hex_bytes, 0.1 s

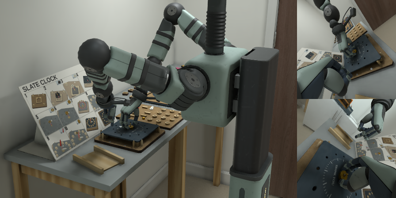R -72 692 1592, 1 100 0, -82 1 -57, 17, tips 8 25 104, 20 53 105, 5 55 104, -9 34 51. L -139 630 1475, -1 100 0, -6 0 -100, 0, tips 18 -37 67, 14 -41 105, 5 -36 62, -8 -34 55. Base. Camera 741, 0 34 94, 100 0 0

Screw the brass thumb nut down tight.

80080080080B7ED9F6F948137FF80180080080080080080080080D7E8800800800800800800FFF800800800800800800800800800800800800800800800
